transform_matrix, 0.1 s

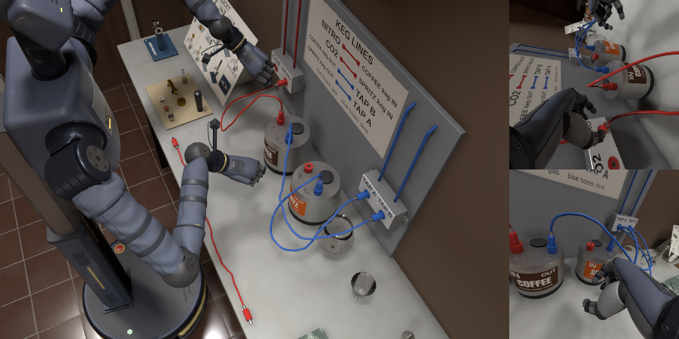R 487 -79 1042, 33 27 -90, 84 -52 15, 22, tips 16 21 124, 15 72 125, 7 44 74, -10 41 66, -21 39 60. L 612 201 1141, 59 12 -80, -20 98 -1, 22, tips 15 -21 124, 16 -73 125, 7 -44 74, -10 -40 66, -21 -39 59. Base. Camera 277 -844 2180, 15 55 -82, 96 -27 0
right matrix: 0.423 0.843 0.333 0.487 0.812 -0.515 0.274 -0.079 0.403 0.154 -0.902 1.042; gripper: 0.022; thumb: 0.016 0.021 0.124; index: 0.015 0.072 0.125; middle: 0.007 0.044 0.074; ring: -0.010 0.041 0.066; little: -0.021 0.039 0.060
left matrix: -0.779 -0.203 0.593 0.612 -0.165 0.979 0.118 0.201 -0.605 -0.006 -0.796 1.141; gripper: 0.022; thumb: 0.015 -0.021 0.124; index: 0.016 -0.073 0.125; middle: 0.007 -0.044 0.074; ring: -0.010 -0.040 0.066; little: -0.021 -0.039 0.059
base: 0.000 0.000 0.000

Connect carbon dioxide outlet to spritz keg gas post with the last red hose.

right matrix: 0.402 0.868 0.291 0.472 0.861 -0.466 0.204 -0.102 0.313 0.168 -0.935 1.036
left matrix: -0.750 -0.329 0.573 0.575 -0.263 0.944 0.197 0.194 -0.606 -0.003 -0.795 1.145; thumb: 0.015 -0.022 0.124
